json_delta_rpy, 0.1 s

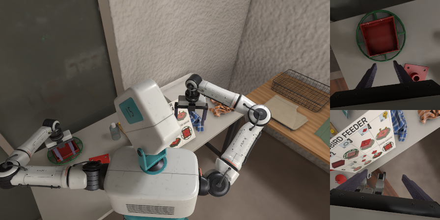R 413 -151 299, 0 0 -100, 0 -100 0, 128. L 315 541 81, 0 1 -100, 61 -79 0, 62. Base. Camera -359 -70 1120, 72 4 -69, 6 -100 0

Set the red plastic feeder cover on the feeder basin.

{"left": {"position": {"x": 0.3, "y": -17.6, "z": -0.9}, "rotation": {"roll": 0.0, "pitch": -0.3, "yaw": -1.9}}}
